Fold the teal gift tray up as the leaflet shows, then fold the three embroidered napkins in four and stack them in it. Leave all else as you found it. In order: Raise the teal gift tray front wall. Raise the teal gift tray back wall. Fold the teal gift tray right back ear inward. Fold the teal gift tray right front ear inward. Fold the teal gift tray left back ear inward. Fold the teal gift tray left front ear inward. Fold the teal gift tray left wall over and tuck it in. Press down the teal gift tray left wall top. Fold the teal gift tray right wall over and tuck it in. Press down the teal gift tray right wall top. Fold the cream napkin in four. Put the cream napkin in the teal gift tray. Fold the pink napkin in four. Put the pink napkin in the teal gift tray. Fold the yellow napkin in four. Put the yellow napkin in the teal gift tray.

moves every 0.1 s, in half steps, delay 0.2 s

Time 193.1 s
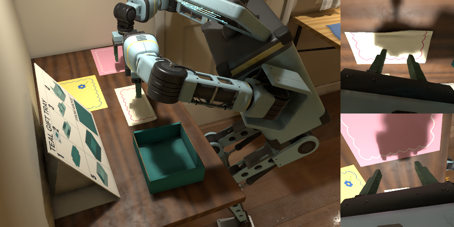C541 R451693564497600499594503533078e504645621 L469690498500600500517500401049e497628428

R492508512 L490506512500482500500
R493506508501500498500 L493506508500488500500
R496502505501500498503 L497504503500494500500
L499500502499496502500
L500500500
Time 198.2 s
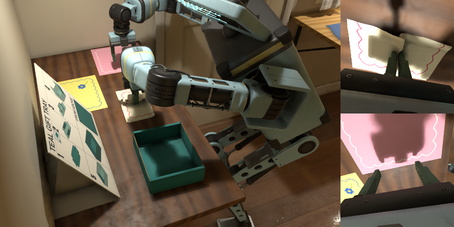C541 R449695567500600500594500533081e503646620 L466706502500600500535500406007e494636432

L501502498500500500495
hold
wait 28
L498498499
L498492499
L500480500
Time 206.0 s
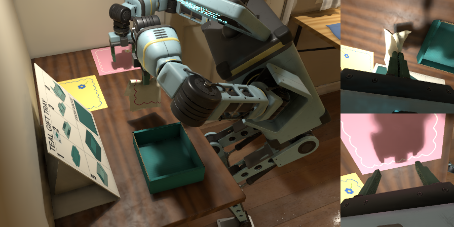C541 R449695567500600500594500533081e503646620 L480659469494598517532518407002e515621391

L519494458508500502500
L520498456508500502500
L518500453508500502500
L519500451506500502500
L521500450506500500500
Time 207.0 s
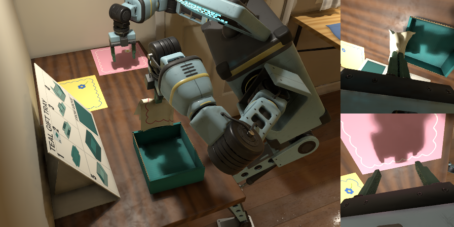C541 R448695567500600500594500533081e503646620 L491658443490595530531532410002e539633367

L510508474506500502500
L506518481
L507528485502500501500e524512489
L505532491502500501500e522510490
L502530494
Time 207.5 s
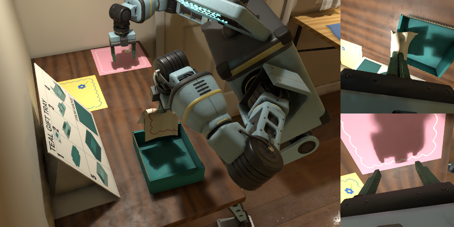C541 R448695567500600500594500533081e503646620 L494662436488593534530536412002e548638362

L501524498
L501514498502500501500
L500506500
hold
hold
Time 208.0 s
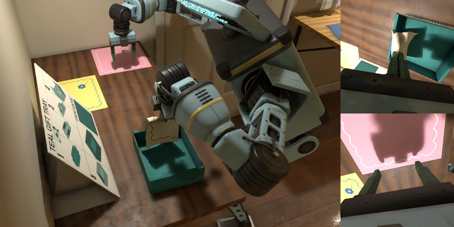C541 R448695567500600500594500533081e503646620 L495668435488593536530538412002e550640361

hold
hold
hold
hold
hold
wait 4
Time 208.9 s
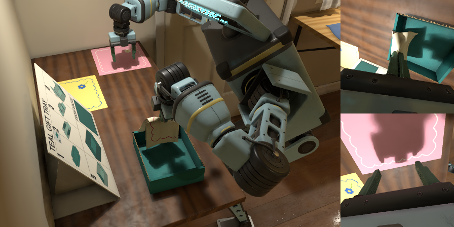C541 R448695567500600500594500533081e503646620 L495668435488593536530538412002e550640361

hold
hold
hold
hold
hold
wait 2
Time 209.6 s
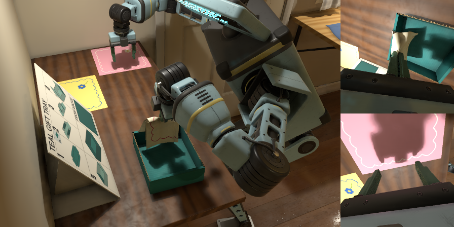C541 R448695567500600500594500533081e503646620 L494668435488593536530538412002e550640361

hold
hold
hold
hold
hold
hold
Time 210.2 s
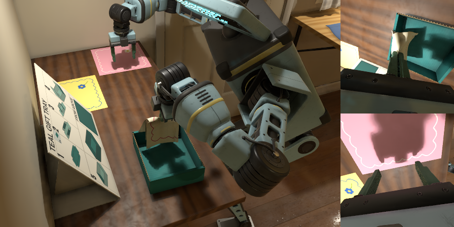C541 R448695567500600500594500533081e503646620 L495668435488593536530538412002e550640361

hold
hold
hold
hold
hold
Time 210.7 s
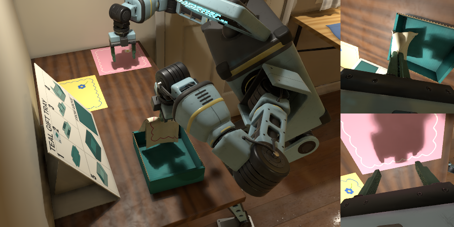C541 R448695567500600500594500533081e503646620 L495668435488593536530538412002e550640361

hold
hold
hold
hold
hold
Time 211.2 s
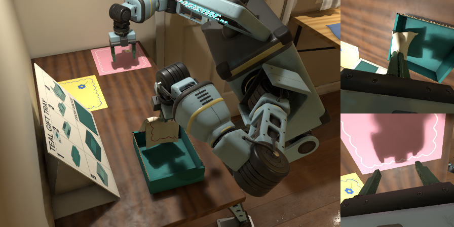C541 R448695567500600500594500533081e503646620 L495668435488593536530538412002e550640361

hold
hold
hold
hold
hold
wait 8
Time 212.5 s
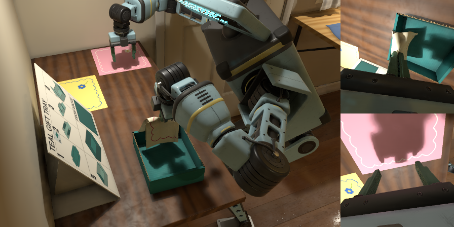C541 R448695567500600500594500533081e503646620 L494668435488593536530538412002e550640361

hold
hold
hold
hold
hold
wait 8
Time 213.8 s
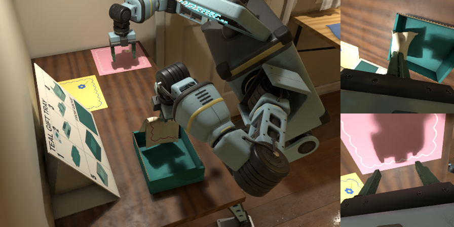C541 R448695567500600500594500533081e503646620 L495668435488593536530538412002e550640361

hold
hold
hold
hold
hold
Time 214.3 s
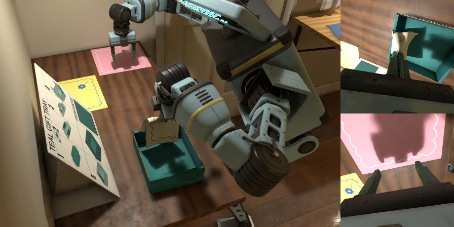C541 R448695567500600500594500533081e503646620 L495668435488593536530538412002e550640361

hold
hold
hold
hold
hold
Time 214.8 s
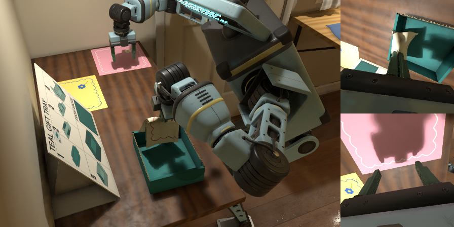C541 R448695567500600500594500533081e503646620 L495668435488593536530538412002e550640361

hold
hold
hold
hold
hold
hold
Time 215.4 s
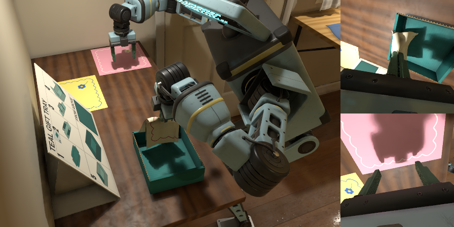C541 R448695567500600500594500533081e503646620 L495668435488593536530538412002e550640361

hold
hold
hold
hold
hold
hold
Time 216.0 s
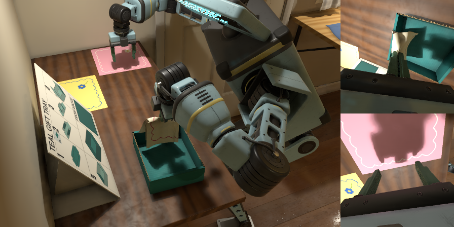C541 R448695567500600500594500533081e503646620 L495668435488593536530538412002e550640361

hold
hold
hold
hold
hold
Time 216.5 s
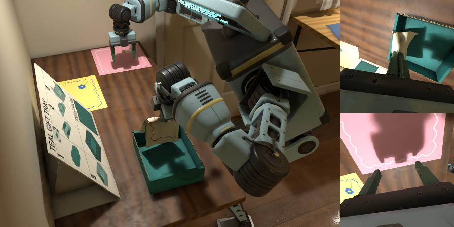C541 R448695567500600500594500533081e503646620 L494668435488593536530538412002e550640361

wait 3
L501500496498500499500
L503498490496500499500
L505498485492500498500
L506498479489500497500
L507498477487500496500
L508498475485500495500
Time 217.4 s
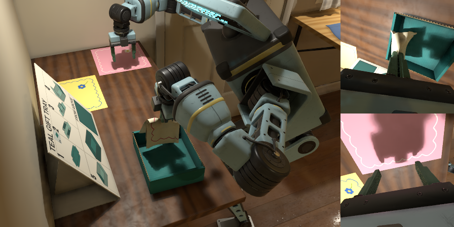C541 R448695567500600500594500533081e503646620 L495668432489594532531533411002e550639361

L506500479485500493500
L505500485485500493500
L503502489485500495500
L502506494487500496500
L502516501490500497500
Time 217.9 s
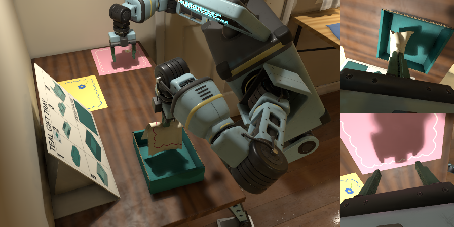C541 R448695567500600500594500533081e503646620 L497667427494598518532519407002e548638362

L501524504492500498500
L498524506
L495520509498500499500
L497516511
L496514513
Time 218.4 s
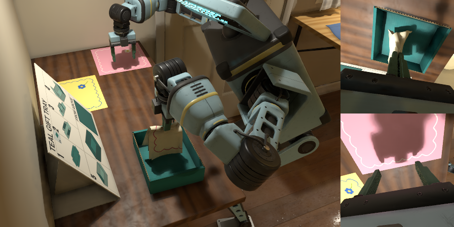C541 R448695567500600500594500533081e503646620 L497672427496599511532511406002e544638363

L496514513
L495512517502500501500
L494510521e488494507
L494510521502500501500e487490509
L491508522e486496506
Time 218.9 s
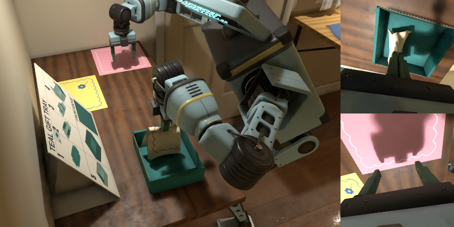C541 R448695567500600500594500533081e503646620 L496676432496599511532512406002e541638365

L491508522502500501500
L491504522502500501500
L494502521
L495500515502500501500
L497500510
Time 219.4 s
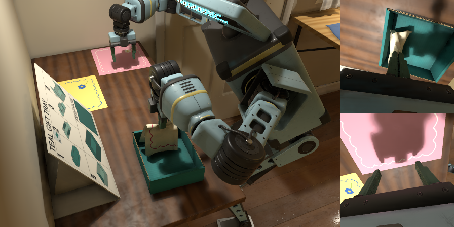C541 R448695567500600500594500533081e503646620 L493678438496599513532513406002e536637367

hold
hold
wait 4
L499502502
L498502506
L499504510502500501500
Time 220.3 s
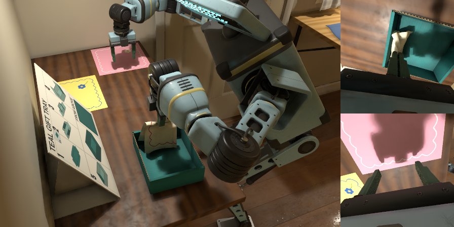C541 R448695567500600500594500533081e503646620 L493678440496599513532514406002e535637368

L500506515504500501500
L500510515506500502500
L500512513506500502500
L500512506508500502500
L501510498507500504500
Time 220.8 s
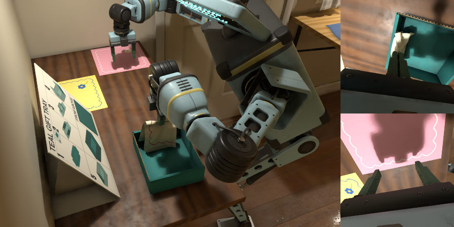C541 R448695567500600500594500533081e503646620 L493680443495598517532518407002e534638368

L503510489507500504500
L508512481506500502500
L509512478506500502500
L507510477506500502500
L506510479506500502500
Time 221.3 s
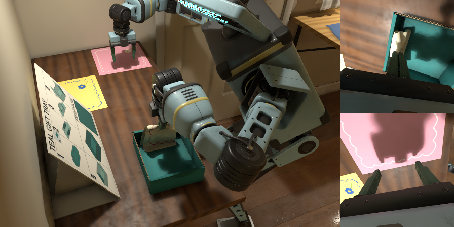C541 R448695567500600500594500533081e503646620 L494683440492597523532524408002e541642364

L508512481506500502500
L507514483506500502500
L505514483506500502500
L505514483506500502500
L505514483504500501500
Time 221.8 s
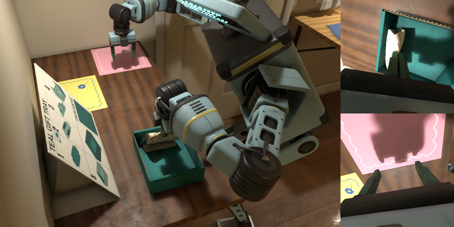C541 R448695567500600500594500533081e503646620 L496687435490595528531530410002e550645360

L505514483504500501500
L507514483506500502500
L507514483506500502500
L505512483506500502500
L505512483506500502500
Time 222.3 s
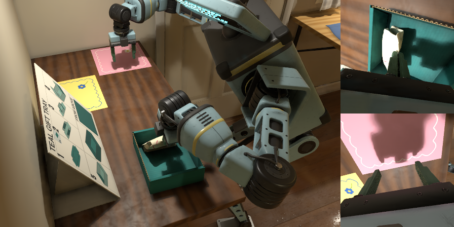C541 R448695567500600500594500533081e503646620 L497691430489594533531535411002e558648358

L507514483506500502500
L507514483506500502500
L505514483504500501500
L505512483504500501500
L505512483506500502500
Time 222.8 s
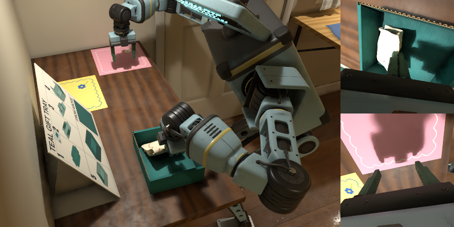C541 R449695567500600500594500533081e503646620 L499694425487592537530539413002e566650356

L506514481506500502500
L506514481504500501500
L507512483504500501500
L507510483504500501500
L505510483504500501500
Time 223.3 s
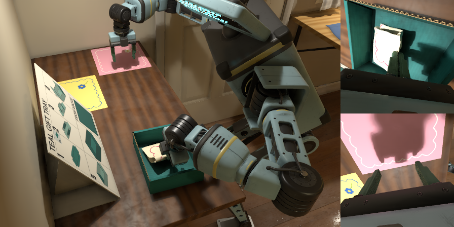C541 R448695567500600500594500533081e503646620 L501698420486590541529544415002e573651356

L505510485504500501500
L504508487504500501500
L503506490
L502504492
hold
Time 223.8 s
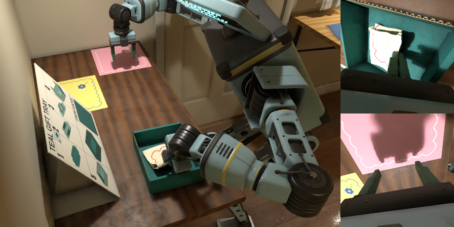C541 R448695567500600500594500533081e503646620 L502700416485589544529546416002e578652356

L501502498
hold
L500500500502500501500
hold
hold
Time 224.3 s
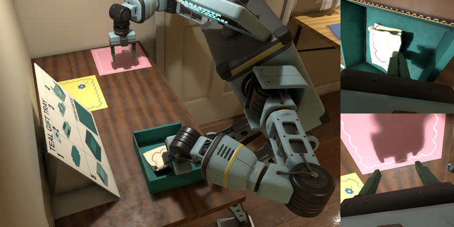C541 R448695567500600500594500533081e503646620 L502700416485588544529547416002e579652356

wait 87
L500500500500500500514
hold
hold
hold
L500498500
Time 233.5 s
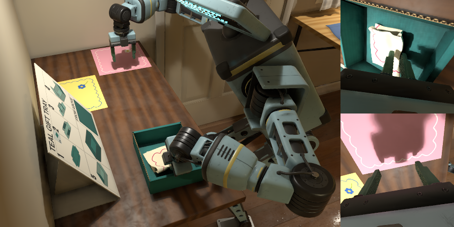C541 R448695567500600500594500533081e503646620 L502700416485588545529547417016e579652356

L501494496
L503488490
L506480487
L507472485498500499503
L504468487496500499500
L501466490494500498504
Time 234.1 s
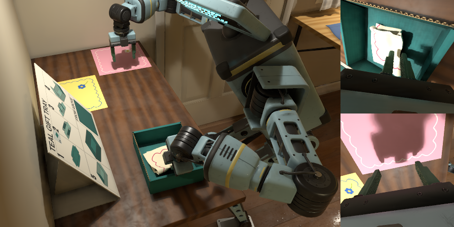C541 R448695567500600500594500533081e503646620 L503697414485588544529547417016e581652356

L500464494490500497500
L501464496487500496503
L501464496485500495500
L501466496485500493504
L498468499485500493500
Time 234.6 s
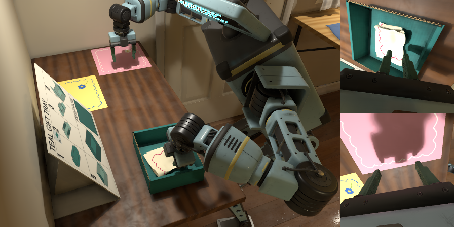C541 R448695567500600500594500533081e503646620 L504687411487592536530539413025e577650356

L496470507483500495505
L495470515483500495500
Re499500502 L494472521485500495504e448478507
L491476524485500495500
L491478524487500496500
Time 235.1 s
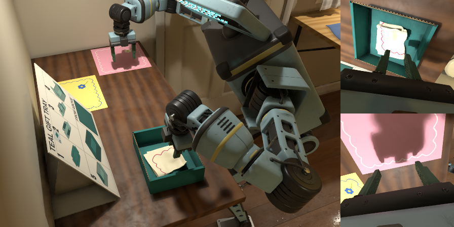C541 R448695567500600500594500533081e503646620 L503678413492597522532524408038e564647357

L494486519491500495500
L497492511495500496500
R500500500 L498496506
L499498502500500500503
hold
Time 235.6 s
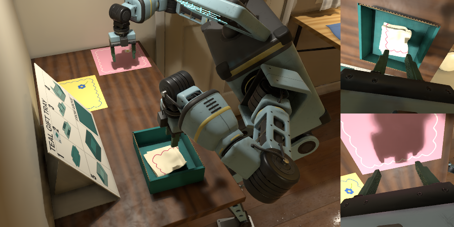C541 R448695567500600500594500533081e503646620 L501674418496599513532514406038e555643359

hold
hold
hold
R500508500
R500516500
R499522502
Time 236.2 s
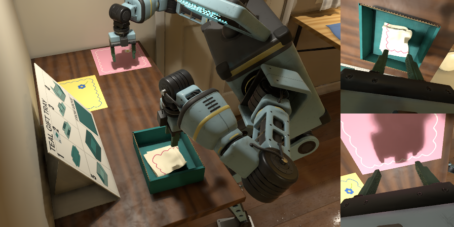C541 R448695567500600500594500533081e503646620 L501674418496599513532514406041e555643359

R499526502500498500500
R500528500
R500526500e500504500
R500526500e500502500
R500526500
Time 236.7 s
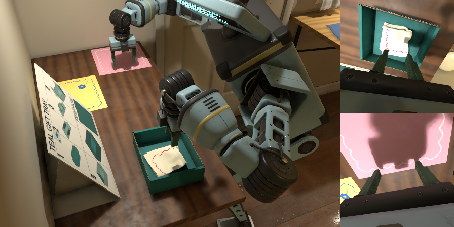C541 R448702567500600500594500534081e503648621 L501674418496599513532514406041e555643359

R500524500
R500516500
R500510500 L500500500
hold
R500504500500500500497
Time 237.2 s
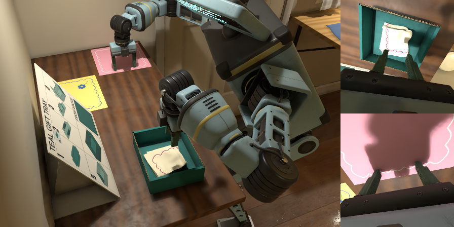C541 R448707568500600500594500534081e503650621 L501674418496599513532514406041e555643359

hold
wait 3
R501504496
R502504492500500500503
R506504487
R510504482
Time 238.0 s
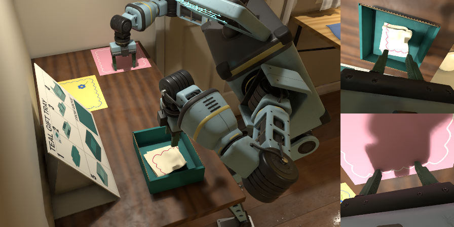C541 R448707567500600500594500534078e503650620 L501674418496599513532514406041e555643359

R511504476500500500497
R513504471
R515504465500498500500
R515504463
R515504463
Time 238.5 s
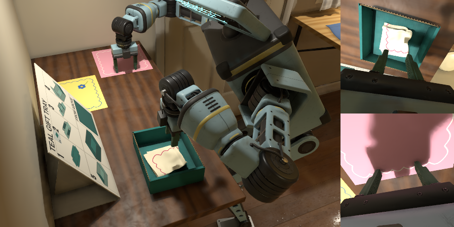C541 R451707561500600500594500534078e501650618 L501674418496599513532514406041e555643359

R515504463
R516504461500500500503e489496486
R516504461e488494484
R515504463498498499497
R515504463
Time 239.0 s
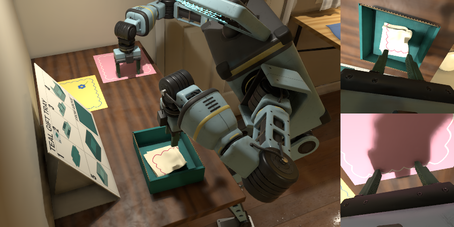C541 R455707551500600500594500535081e498649614 L501674418496599513532514406041e555643359

R515504463500500500500
R516504461
R516504461
R516504461
R515504463500500500503
